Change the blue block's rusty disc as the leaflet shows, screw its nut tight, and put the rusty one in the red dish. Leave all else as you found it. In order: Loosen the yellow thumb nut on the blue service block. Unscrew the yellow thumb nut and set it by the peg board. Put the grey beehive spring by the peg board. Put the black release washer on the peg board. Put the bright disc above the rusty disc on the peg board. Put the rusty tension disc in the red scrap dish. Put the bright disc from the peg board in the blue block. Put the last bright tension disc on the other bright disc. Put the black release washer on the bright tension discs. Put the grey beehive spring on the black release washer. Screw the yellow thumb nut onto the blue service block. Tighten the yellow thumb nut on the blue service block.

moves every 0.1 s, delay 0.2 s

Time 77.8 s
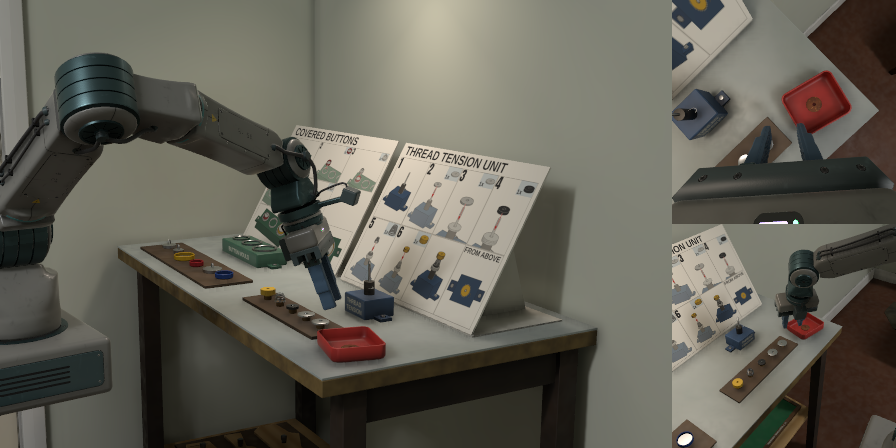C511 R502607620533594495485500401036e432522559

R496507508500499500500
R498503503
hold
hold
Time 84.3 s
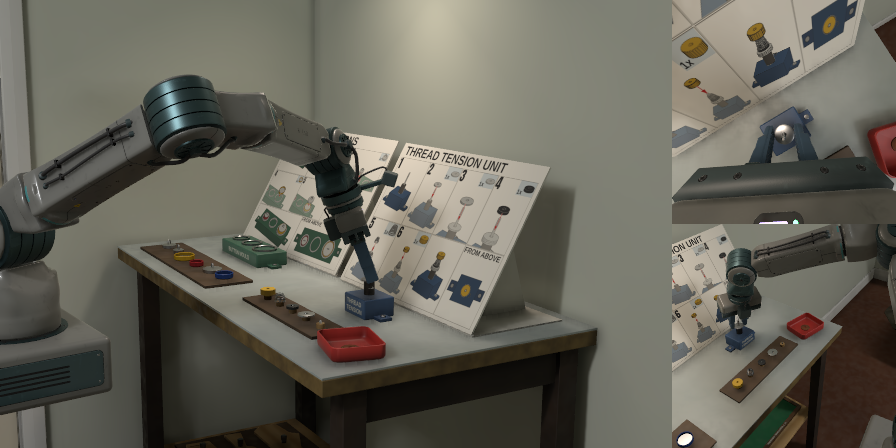C511 R521605653534594502504500400028e453530581

hold
R500500500500500500508
hold
hold
hold
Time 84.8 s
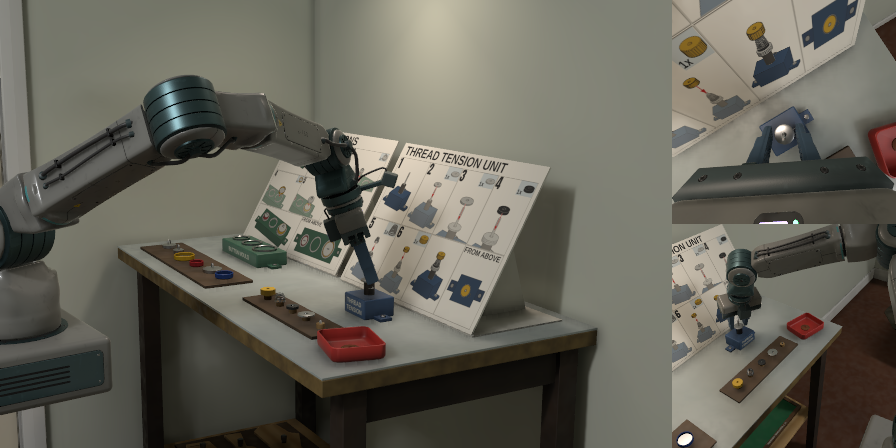C511 R521605653534594502504500400036e453530581

hold
R500493500
R500484500
R500475500
R499470499e493490500
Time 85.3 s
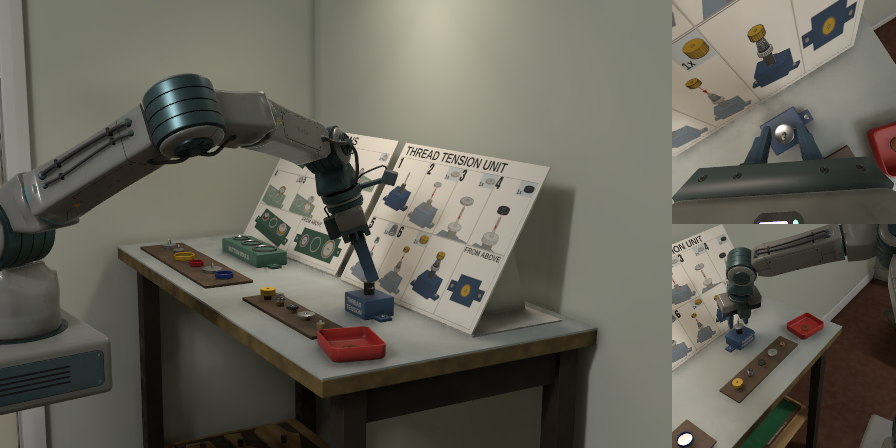C511 R521602653534594502504500400036e452528581

R490472494e488488493
R479480488500501500500e481485487
R469497483500503501500e479487482
R465514480500503501500e480491479
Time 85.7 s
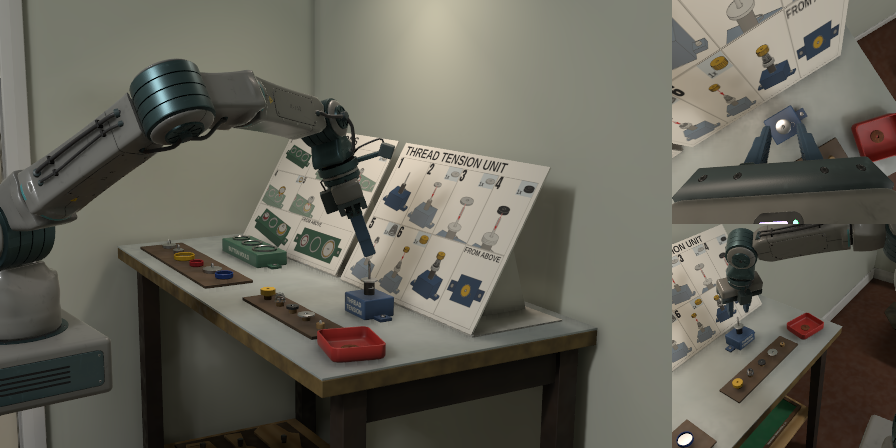C511 R518592652534594502504500400036e449524580

R466528480500503501500e484496481
R469535483500503501500e489500485
R472535486500503501500e493503487
R475530486500502501500
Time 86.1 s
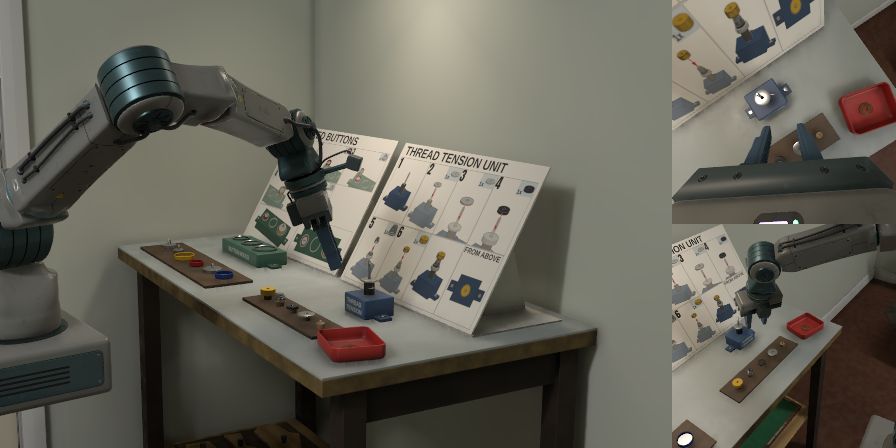C511 R504599643533594500499500400036e441520572

R480522488
R487515493
R493507496
hold
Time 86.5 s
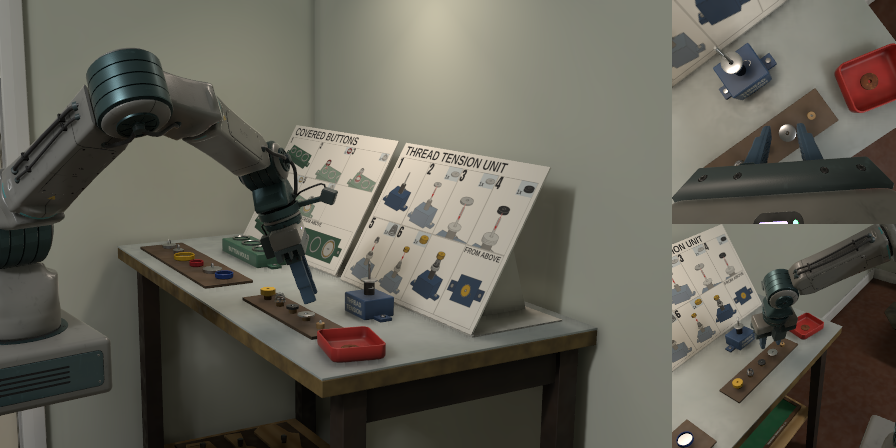C511 R494611638533594499497500400036e437521566

R500500500
hold
hold
hold
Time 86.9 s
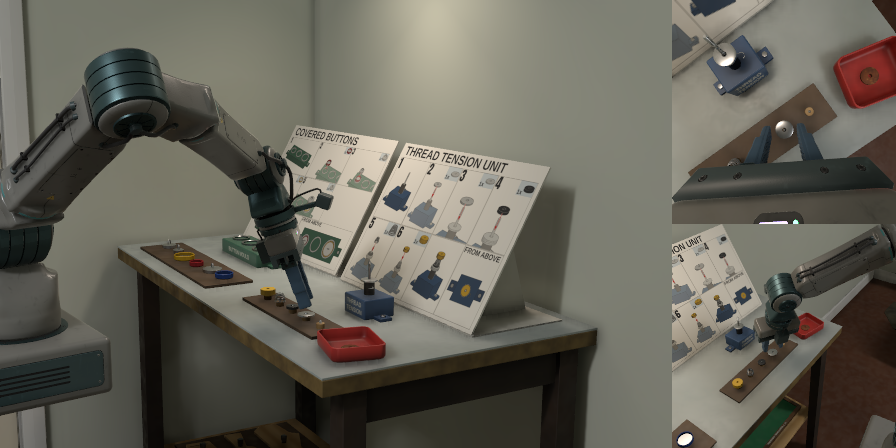C511 R493612638533595499497500400036e437521566

R501504500
R503508500
R503509500
R502508500
R501505500
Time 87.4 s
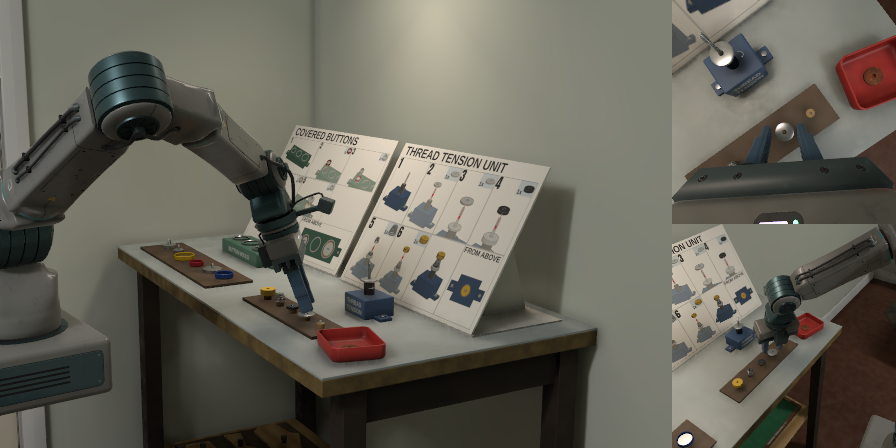C511 R494614638533595499497500400036e439522567

R500503500
hold
hold
R500500500500500500497
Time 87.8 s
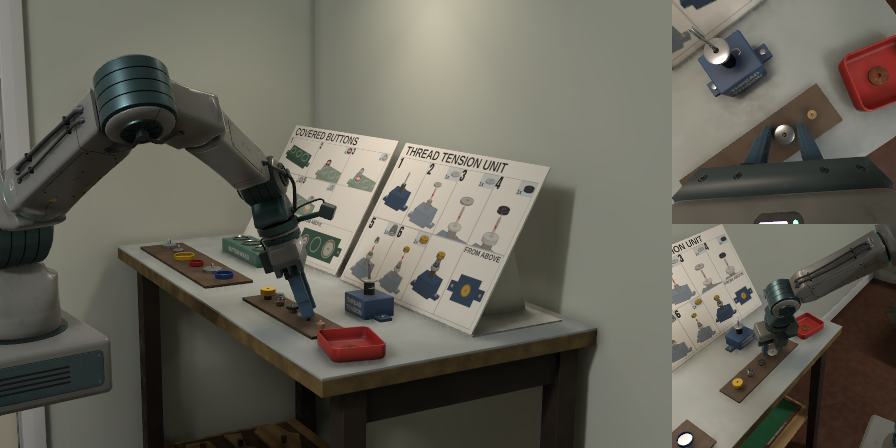C511 R494616638533594499497500400036e439523567

hold
R500500500500500500497
hold
R500500500500500500497
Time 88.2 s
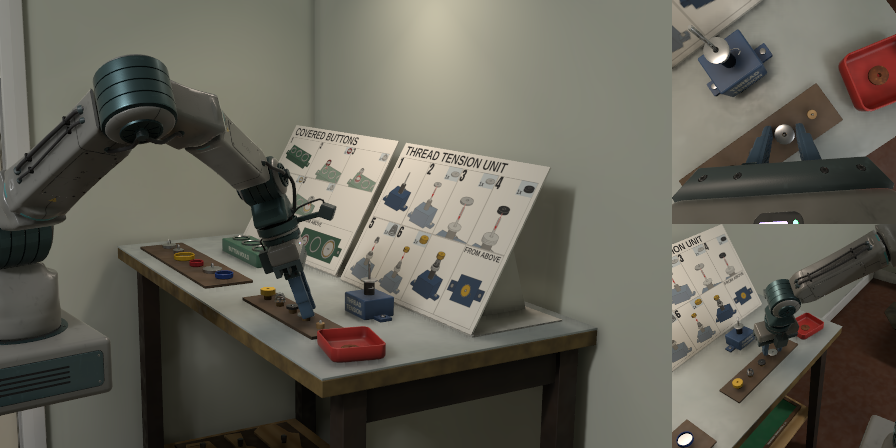C511 R494616638533594499497500400030e439523567

hold
R500500500500500500497
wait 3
R500492500e497499498
R500483500e494495498
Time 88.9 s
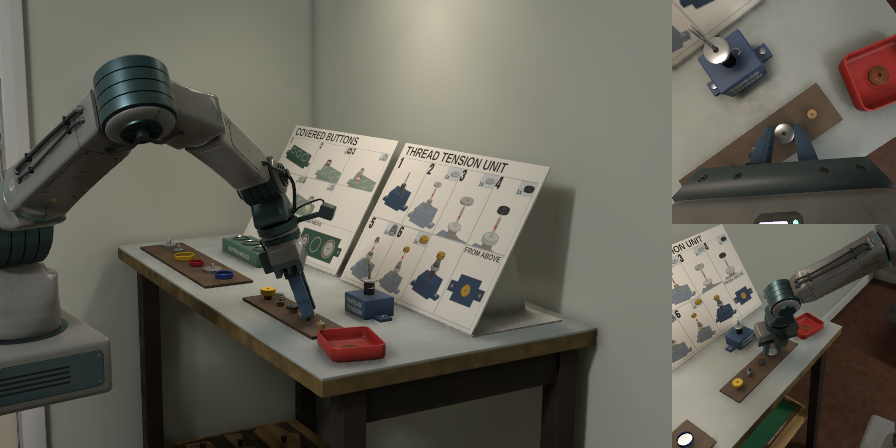C511 R494616638533594499497500400028e439523567

R503476501e492492500
R507471505500499500500e494491503
R514466510500497500500e498492507
R521464514500496499500e503494510
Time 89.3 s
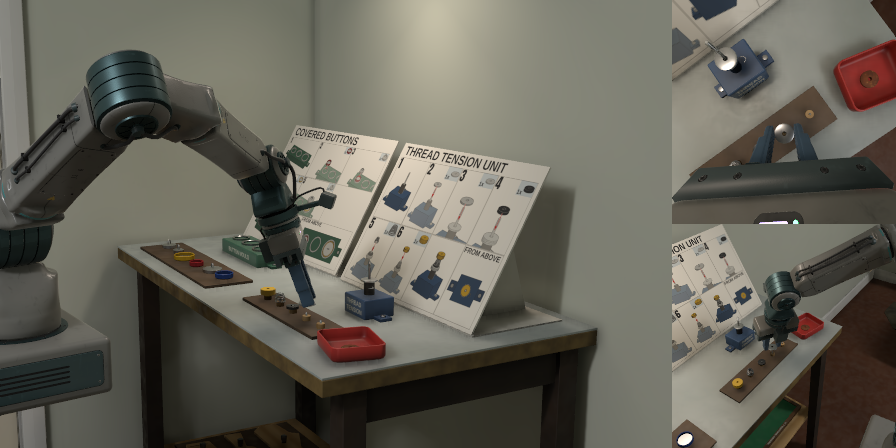C511 R495610638533594499497500400028e437521566

R527468519500496499500e511499515
R531474522499496499500e516503519
R532486522e521507521
R529498520500499499500e522510521
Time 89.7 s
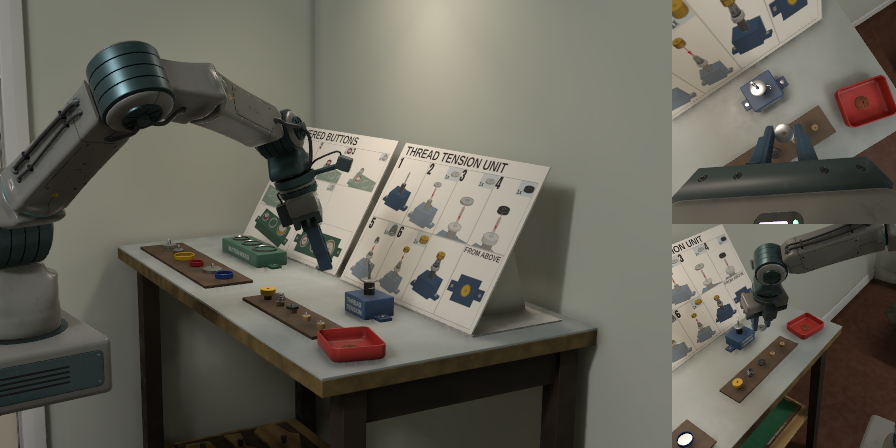C511 R503596643533594501502500400028e438519570

R522504515
R514504510
R507502505
hold
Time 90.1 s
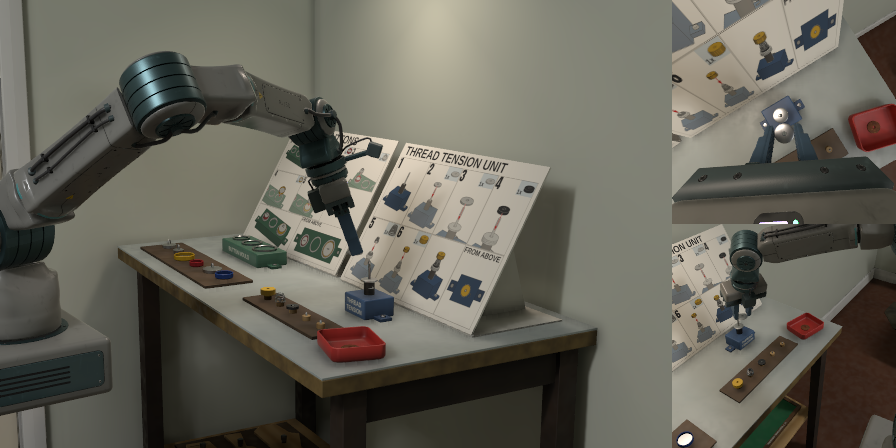C511 R516593652534594501504500400028e448523580

hold
hold
R501500500
R504501500
R505502500
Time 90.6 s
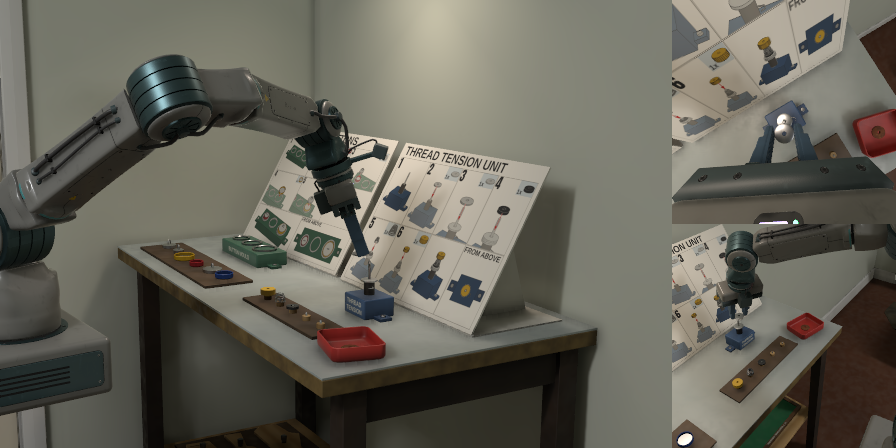C511 R517593653534594501504500400028e448523580

R505502500
R505502500
R505502500
R505503500
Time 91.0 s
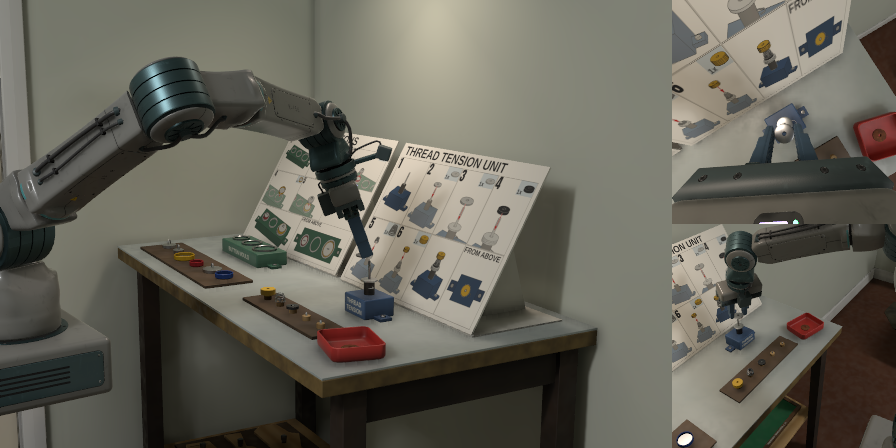C511 R519594653534594501504500400028e449524581

R503504500
R501505500
R500506500
R500506500
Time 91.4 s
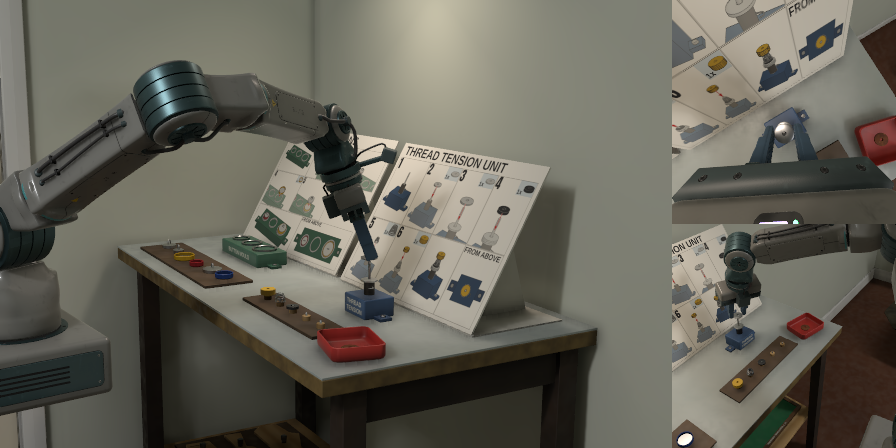C511 R521596653534594501504500400028e450525581

R500506500
R500505500
R500505500
R500506500
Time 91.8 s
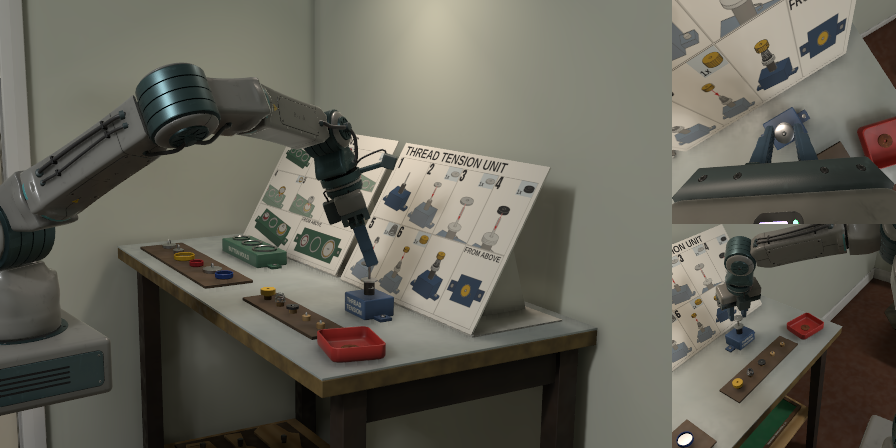C511 R521598653534594501504500400028e451526581

R500506500
R500506500e503505499
R500505500
R500505500
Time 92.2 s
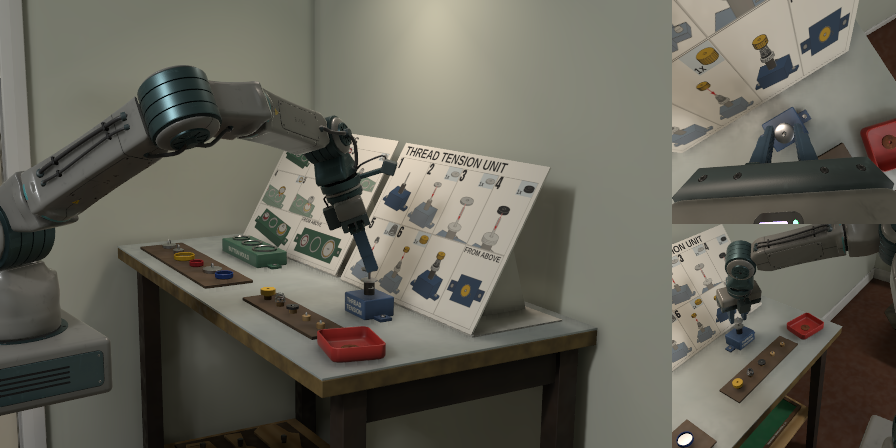C511 R521601653534594501504500400028e452527581

R499506500
R499506500
R500505500
hold
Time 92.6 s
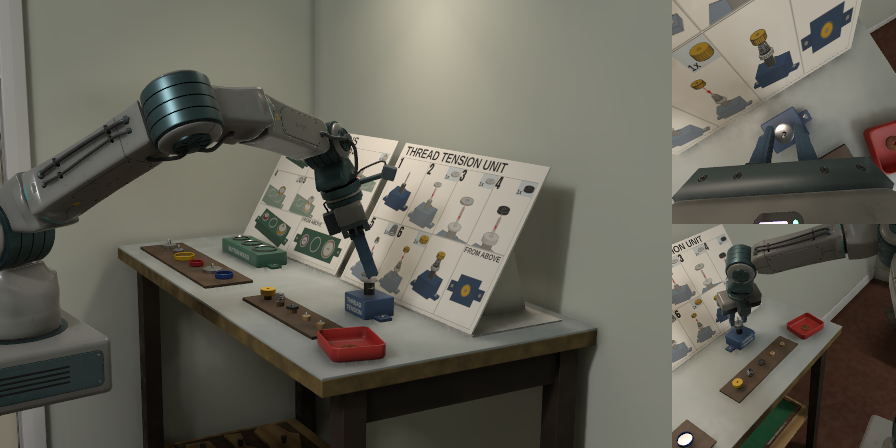C511 R521603653534594501504500400028e452528581

hold
R500500500500500500508
hold
hold
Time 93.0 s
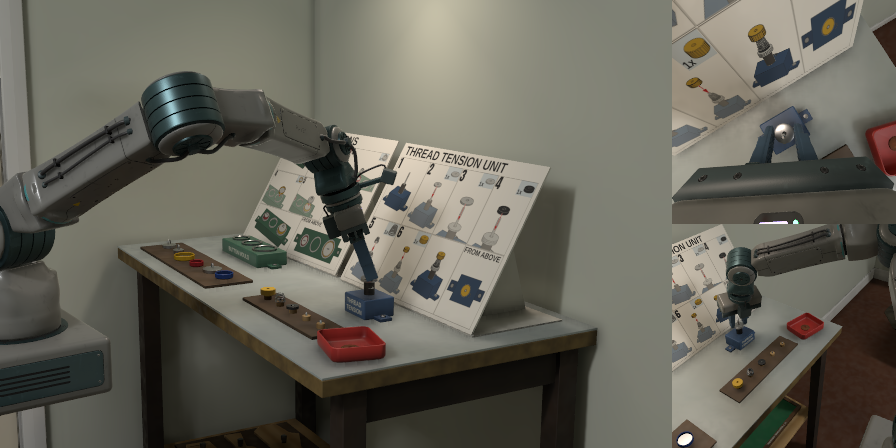C511 R521604653534594501504500400028e453529581

R500493500
R500485500
R499475500
R498469499500500500497e493490499
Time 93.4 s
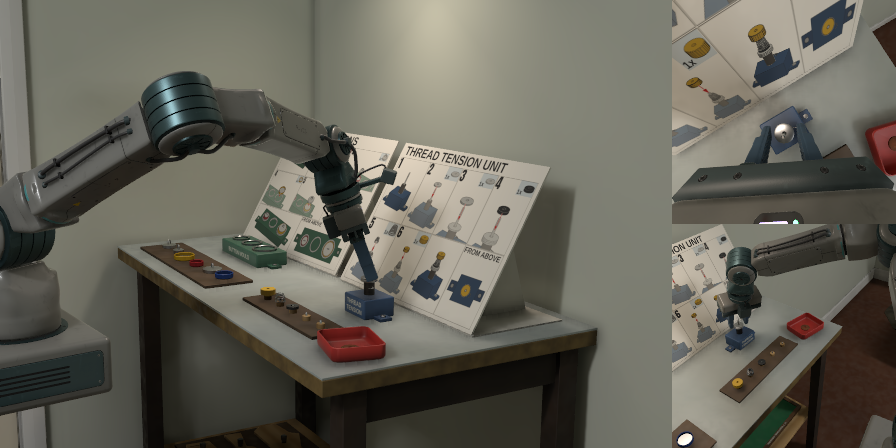C511 R521602653534594501504500400036e452527581

R486474498
R471485496500499501497
R462501495
R459517495500499501500e485493485
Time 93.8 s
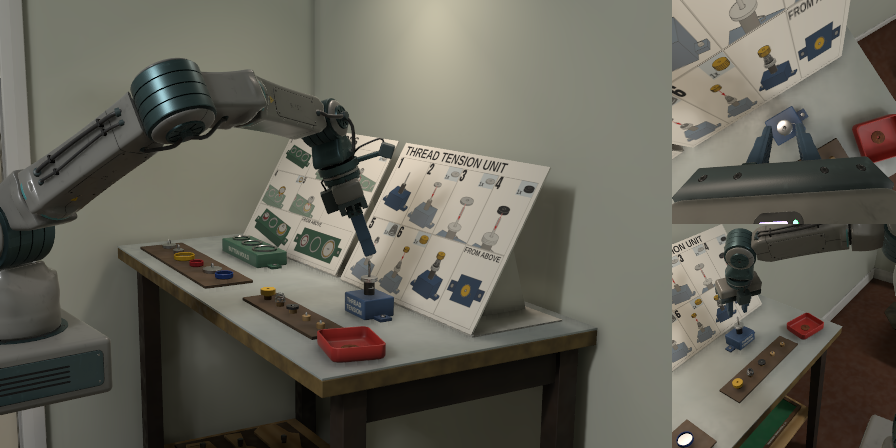C511 R517592652534594502504500400030e446521579

R461529494500499502500e490500486
R464534495500498502500e494502489
R467533496e496502492
R469528496e497501494
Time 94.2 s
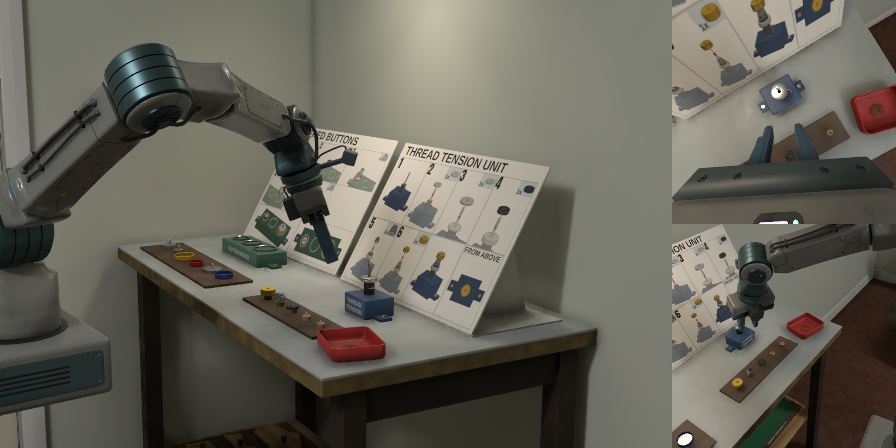C511 R500599650533594502506500400030e441520573

R476521497
R484514498
R492507499
hold
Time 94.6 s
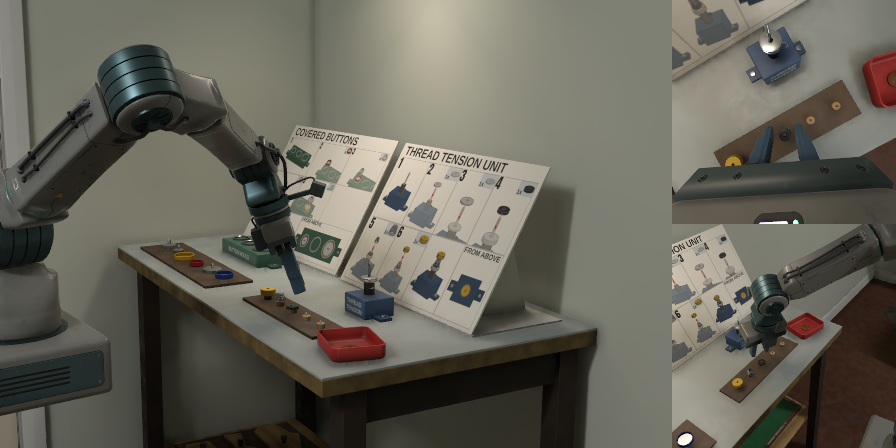C511 R488610649532595502507500400030e440520572

hold
hold
R502504500
R504509500
R504510500
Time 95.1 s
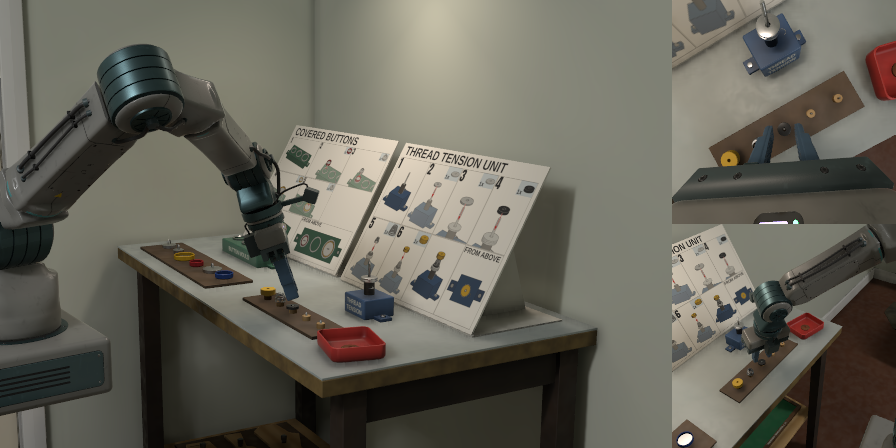C511 R487611649532595502507500400030e440520572

R502508501
R500505500
R500503500
hold
